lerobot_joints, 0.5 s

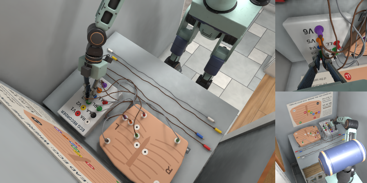R joints 37 53 20 83 16 17 -51, 719 -211 73, 58 9 -81, -15 99 0, 10. Torso joints 394. Base. Camera 800 171 828, -28 -28 -92, -61 79 -5
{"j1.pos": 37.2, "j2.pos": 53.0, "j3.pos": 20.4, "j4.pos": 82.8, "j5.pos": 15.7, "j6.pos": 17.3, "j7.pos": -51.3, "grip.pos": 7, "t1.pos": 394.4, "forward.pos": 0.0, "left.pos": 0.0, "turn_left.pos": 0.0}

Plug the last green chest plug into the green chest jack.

{"j1.pos": 37.3, "j2.pos": 52.8, "j3.pos": 20.4, "j4.pos": 83.0, "j5.pos": 15.7, "j6.pos": 17.3, "j7.pos": -51.3, "grip.pos": 18, "t1.pos": 394.7, "forward.pos": 0.1, "left.pos": 0.1, "turn_left.pos": 0.0}
